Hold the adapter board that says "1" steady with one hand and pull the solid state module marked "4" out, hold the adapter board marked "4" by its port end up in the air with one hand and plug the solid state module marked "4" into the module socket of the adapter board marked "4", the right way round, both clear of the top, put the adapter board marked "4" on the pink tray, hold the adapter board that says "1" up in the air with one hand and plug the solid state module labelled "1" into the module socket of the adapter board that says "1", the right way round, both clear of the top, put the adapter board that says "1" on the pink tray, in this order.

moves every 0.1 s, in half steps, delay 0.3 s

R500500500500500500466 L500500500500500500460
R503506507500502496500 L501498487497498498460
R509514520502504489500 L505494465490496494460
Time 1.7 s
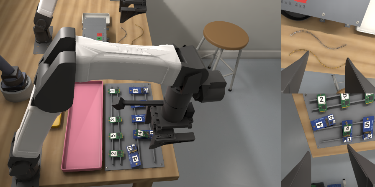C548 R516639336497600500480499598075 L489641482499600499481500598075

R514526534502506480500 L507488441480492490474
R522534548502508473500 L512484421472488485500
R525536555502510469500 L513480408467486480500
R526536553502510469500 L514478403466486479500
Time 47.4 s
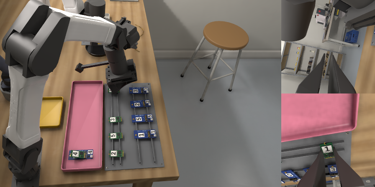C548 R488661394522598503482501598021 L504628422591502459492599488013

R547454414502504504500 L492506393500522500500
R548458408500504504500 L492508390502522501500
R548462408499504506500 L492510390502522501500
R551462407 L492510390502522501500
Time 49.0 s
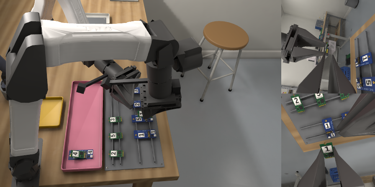C548 R514635350516599501490500599021 L502630356565502424488599492013

L507500485504502498500
L515498474505500496500
L520498470
L518504474
L519506476
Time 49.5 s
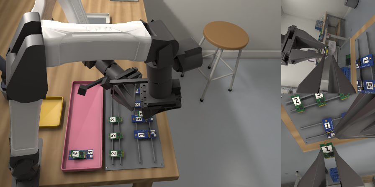C548 R514635350516599501490500599021 L503630355565502424489599493013

L519506481
L513506487
hold
hold
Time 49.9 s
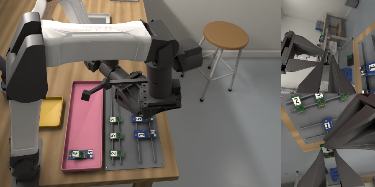C548 R514635350516599501490500599021 L507629350565502424490599494013

hold
L503504499500500500487
hold
hold
hold
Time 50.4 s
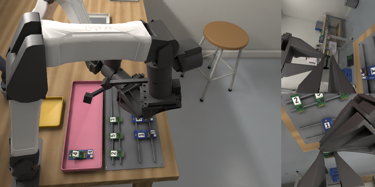C548 R514635350516599501490500599021 L508630348565502424490599494013

hold
hold
R498500499501500503520
hold
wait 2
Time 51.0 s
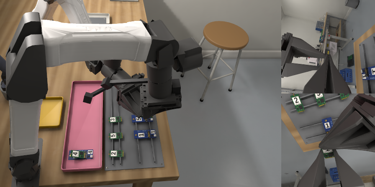C548 R514635350516599501490500599021 L508629349565501424490599493001

L492504498
L472500497500500500500
R506512501500498500500 L461498514500498500500
R520534505500496496500 L462492540498496499500
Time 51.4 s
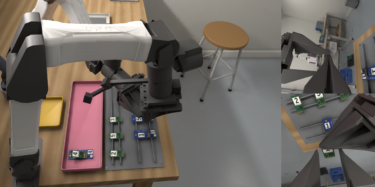C548 R514635350516599501490500599041 L508629348565501424490599493001

R532560505501494491500 L477484565496494500500
R539578505500492488500 L487480581496494500500
R536582506499492490500 L500482586496492500500
R526576504498496492500 L504486579497492501500
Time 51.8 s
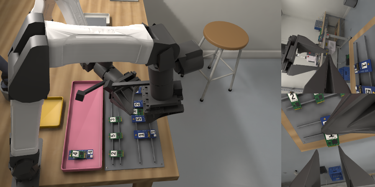C548 R517639351519598502488500599041 L502631353566502425489599494001

R513564501 L502490562497494501500
R504552500 L501490545
R500536500 L500492528498498499500
L498492515
